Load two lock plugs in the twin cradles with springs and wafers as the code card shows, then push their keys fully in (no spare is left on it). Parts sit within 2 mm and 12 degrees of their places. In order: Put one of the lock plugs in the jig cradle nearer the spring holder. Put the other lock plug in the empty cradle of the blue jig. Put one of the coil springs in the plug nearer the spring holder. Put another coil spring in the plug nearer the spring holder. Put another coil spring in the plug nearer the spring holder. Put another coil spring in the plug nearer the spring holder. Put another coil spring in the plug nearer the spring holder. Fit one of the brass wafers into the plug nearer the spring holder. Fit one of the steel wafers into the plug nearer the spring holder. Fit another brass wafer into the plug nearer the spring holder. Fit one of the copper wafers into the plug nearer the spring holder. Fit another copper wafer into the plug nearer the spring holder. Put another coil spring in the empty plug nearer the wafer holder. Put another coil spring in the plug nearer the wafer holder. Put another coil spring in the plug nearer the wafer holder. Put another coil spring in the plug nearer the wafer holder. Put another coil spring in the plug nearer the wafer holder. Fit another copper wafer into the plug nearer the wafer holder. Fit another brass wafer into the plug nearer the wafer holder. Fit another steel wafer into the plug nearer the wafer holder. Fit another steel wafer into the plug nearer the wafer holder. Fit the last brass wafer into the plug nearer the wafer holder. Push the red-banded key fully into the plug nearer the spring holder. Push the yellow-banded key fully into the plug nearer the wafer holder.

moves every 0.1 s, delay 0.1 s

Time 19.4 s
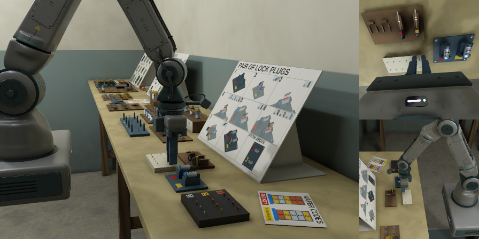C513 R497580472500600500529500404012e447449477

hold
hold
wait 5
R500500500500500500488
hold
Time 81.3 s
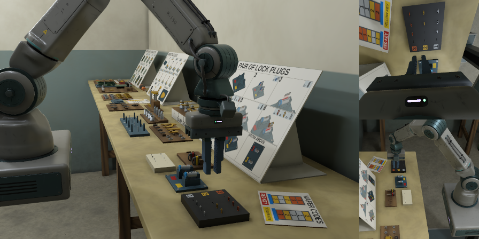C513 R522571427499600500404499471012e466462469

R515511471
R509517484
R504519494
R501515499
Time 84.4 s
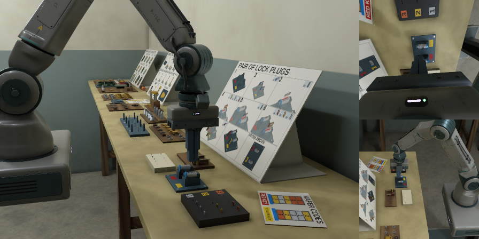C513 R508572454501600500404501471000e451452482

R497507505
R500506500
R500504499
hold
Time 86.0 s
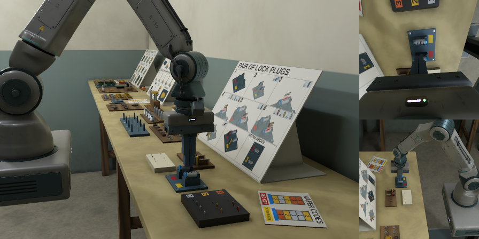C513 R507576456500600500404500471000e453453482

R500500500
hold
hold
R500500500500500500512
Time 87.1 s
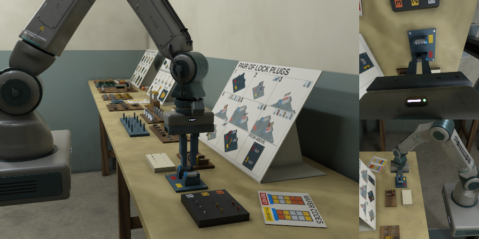C513 R507575456500600500404500471012e453453482

R496489504500492500500
R492491508500485500500
R490494512500481500500
R488497514500479500500
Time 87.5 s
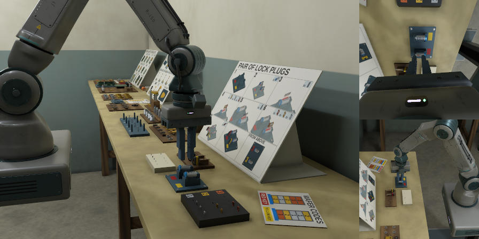C513 R505572458500600500409501458012e449450482

R488499514500479500500
R488500514500480500500
R488500514500480500500
R488500514500480500500
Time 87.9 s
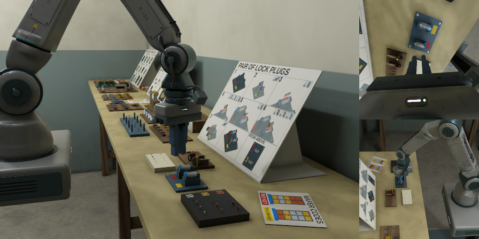C513 R500571464501600500425501434012e444448481

R488500514500480500500
R488500514500480500500
R488500514500480500500
R488500514500480500500
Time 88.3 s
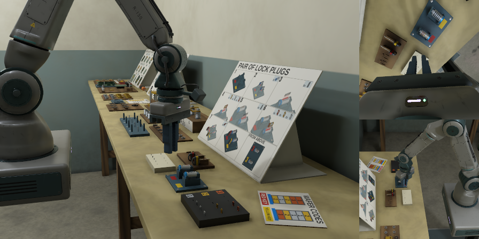C513 R496572469501600500447500415012e440446481

R487500514500480500500
R488500514500479500500
R488502514500480500500
R489505513500480501500
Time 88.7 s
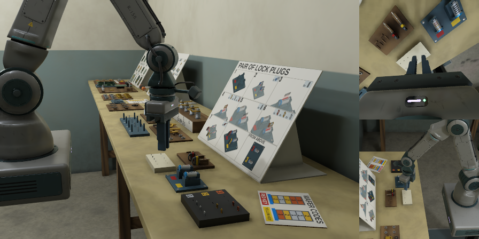C513 R490572476501600500477500403012e436444480

R491510510500480501500
R494514507500480500500
R497517503500480500500
R499517501500480500500
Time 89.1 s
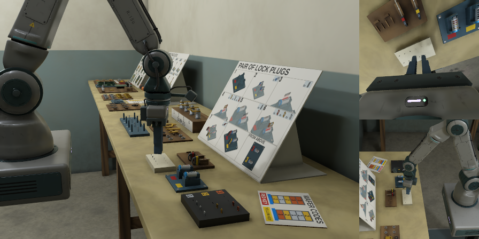C513 R488576479500600500501500400012e437444480

R500514500500480500500
R500510500500481500500
R500505500501487500500
hold
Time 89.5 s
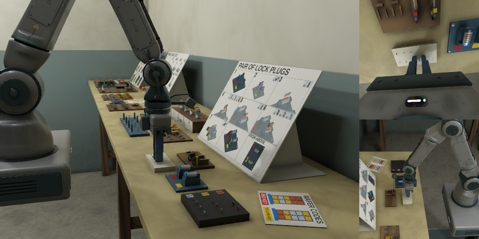C513 R488581479500600500529500404012e443447479

hold
hold
hold
R500500500500500500488
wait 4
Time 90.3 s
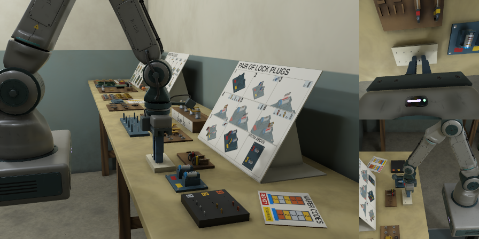C513 R487581479500600500530501405012e443447479

hold
hold
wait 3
R500496500
R500490499499500499500
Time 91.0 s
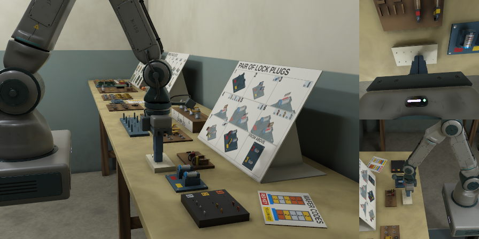C513 R487581479500600500530501405001e443447479

R501481497497500499500
R504476493494500498500
R514479480493500498500
R523487467493500498500
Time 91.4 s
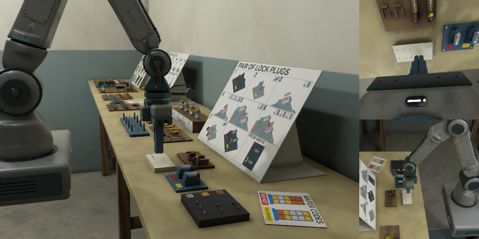C513 R489574477502600495530495405001e437444479

R530494456493501498500
R531498453493500498500
R529500455493500498500e520510501
R527501459492500497500e520510503
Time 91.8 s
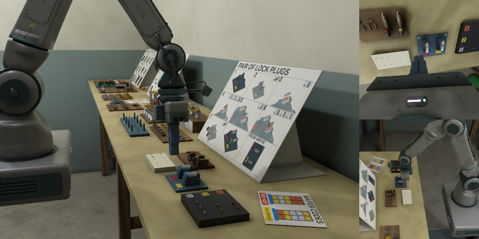C513 R500571460504599486529485406001e440445478

R522504469492500497500e518510505
R516507476492500497500
R508510486493500498500
R504508493493500498500
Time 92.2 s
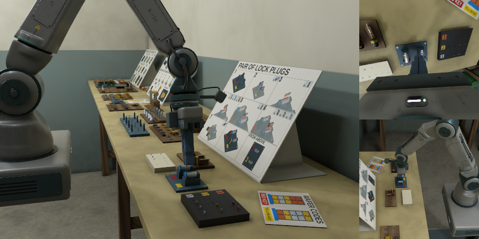C513 R508573447508597475528474408001e448449479

R501506497
R500504499498500499500
R500503499
hold
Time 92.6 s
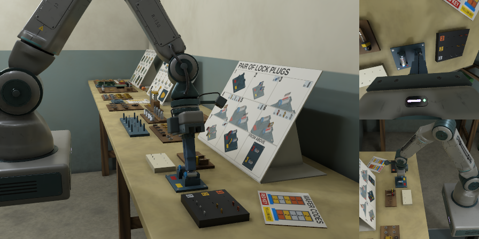C513 R509576446509595471528469409001e451452483

R499501499
R498500499
hold
R500500500
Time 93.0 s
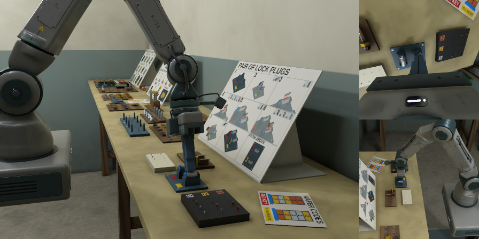C513 R508576446509595471528469409001e451452483

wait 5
R500500500500500500511
hold
hold
hold
hold
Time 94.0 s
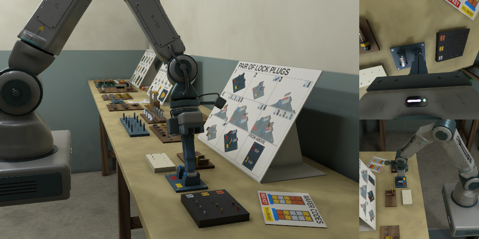C513 R508576446509595471528469409011e451452483

hold
hold
hold
R500495500
R499491501
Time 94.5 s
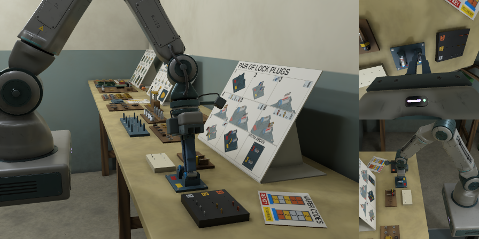C513 R508576446509595471528469409012e451452483

R496488509502500501500
R492489520505500501500
R487492533506500502500
R483497542506500502500
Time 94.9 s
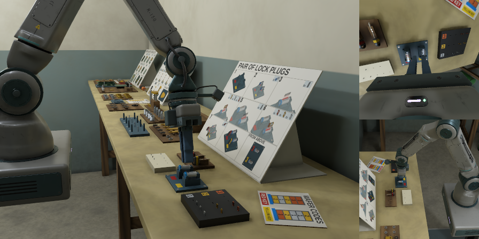C513 R506571451508596475528473408012e446449482

R481500550506500502500
R480501551506500502500
R480500549506500502500
R482502545506500502500
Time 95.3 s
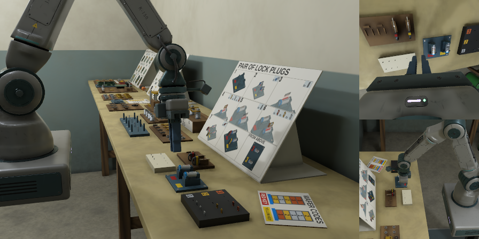C513 R498571471506598482529481406012e440446485

R486508536507500502500
R489516526507500503500
R494521514507500503500
R498520507506500502500
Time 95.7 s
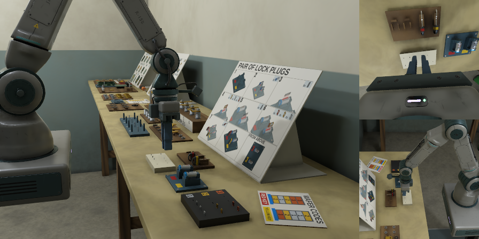C513 R493576484503600491529491405012e438446486

R500515502506500501500
R500510501506500501500
R500505500505500501500
hold
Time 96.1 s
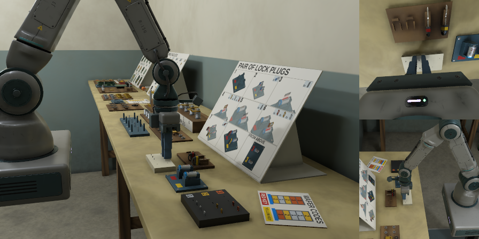C513 R493581486501600499530499404012e444448484

hold
hold
hold
R500500500500500500488
hold
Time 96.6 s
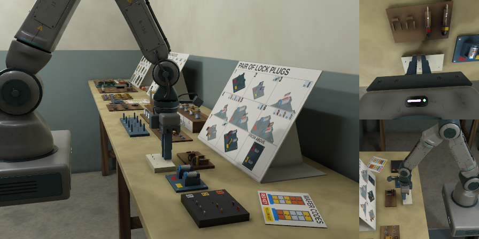C513 R493581486500600500530500404012e445449483

hold
hold
hold
hold
R500495500
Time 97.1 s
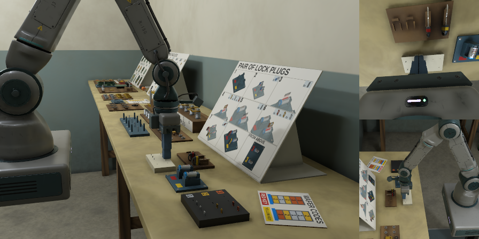C513 R493581486500600500530500404001e445449483

R500489499499500500500
R501480496497500499500
R504475491495500499500
R511479475493500498500
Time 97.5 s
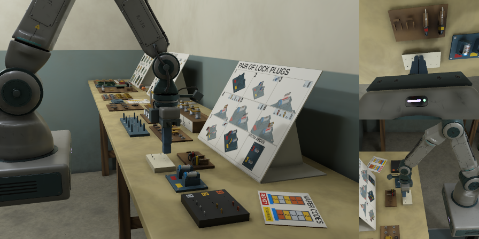C513 R493576485501600498530498404001e442447483

R518488459492500498500
R522496448493500498500
R524499445493500498500
R522500447493500498500
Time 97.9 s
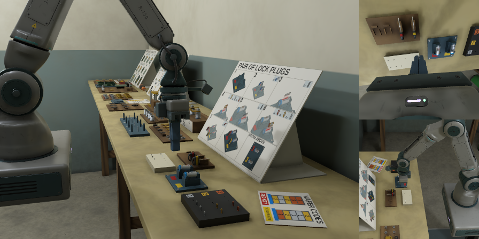C513 R500571468504599488529488405001e440446481

R521500452492500497500
R517503462492500497500
R512507472492500497500
R507510483493500498500
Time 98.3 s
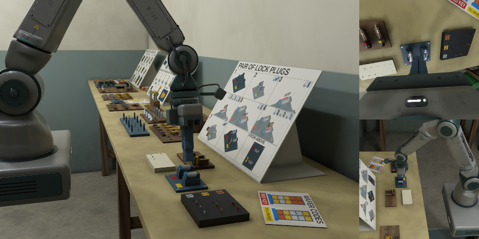C513 R508572449507597477528476407001e448450479

R503510492493500498500
R501507497
R500504499498500499500
R501502499
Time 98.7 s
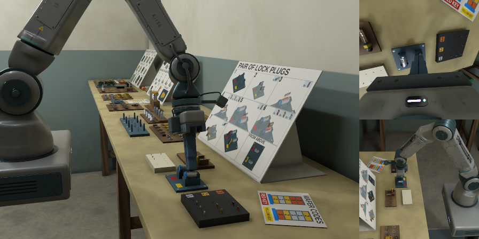C513 R509575447509595471528470409001e451452483

hold
R500501500
R498500500
R499500499
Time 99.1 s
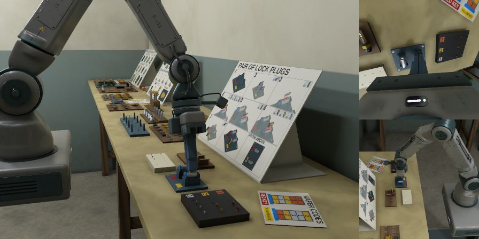C513 R509576447509595471528469409001e451452483

R500500500
hold
hold
R500500500
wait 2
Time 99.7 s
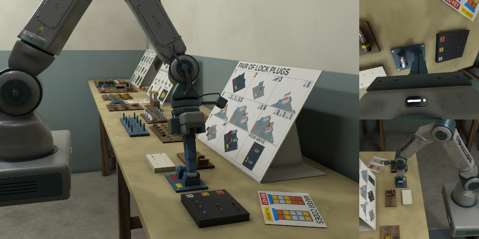C513 R509576446509595471528469409001e451452483

R500500500500500500511
hold
hold
hold
hold
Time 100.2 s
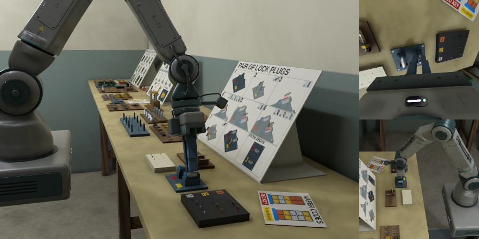C513 R509576446509595471528469409012e451452483

hold
R500496500
R499491502
R495487509502500501500
R489488518505500502500
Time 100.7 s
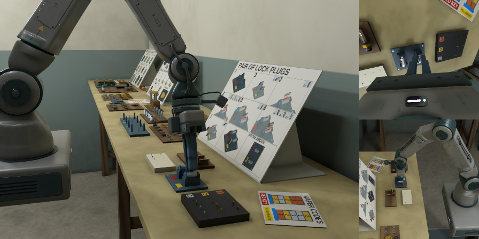C513 R509574447509595471528469409012e450451483

R481492530506500502500
R474497539506500502500
R470500546506500502500
R470500548506500502500
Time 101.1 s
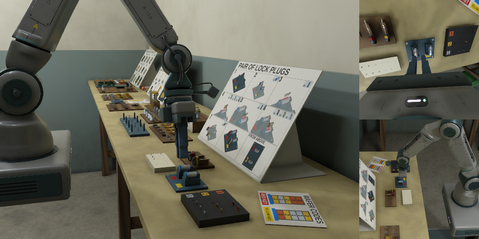C513 R502571458507597478529476407012e442447482

R471500546506500502500
R473502543506500502500
R478509534507500502500
R484516525507500502500
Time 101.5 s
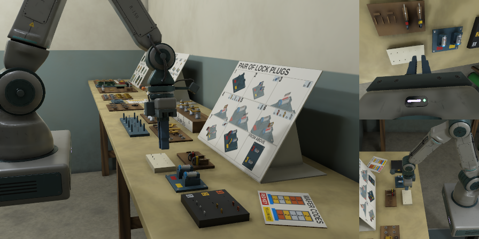C513 R491571476505599485529485406012e434444484

R492520513507500502500
R496520506506500502500
R499516502506500502500
R500510501506500502500
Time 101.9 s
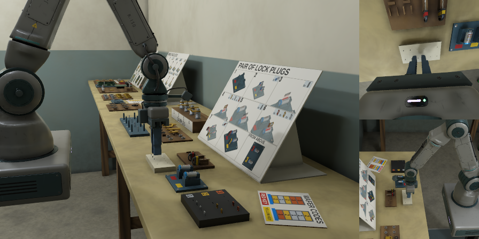C513 R486580483502600495529495405012e440446483

R501505501
hold
R500500501501500500500
hold
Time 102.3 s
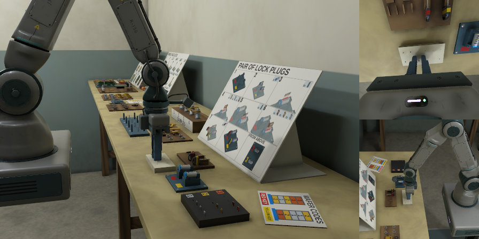C513 R486582484500600500530499404012e442447482

hold
hold
hold
R500500499500500500488
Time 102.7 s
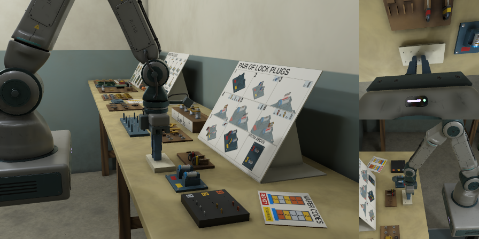C513 R486581484500600500529500404012e442447481

hold
hold
hold
hold
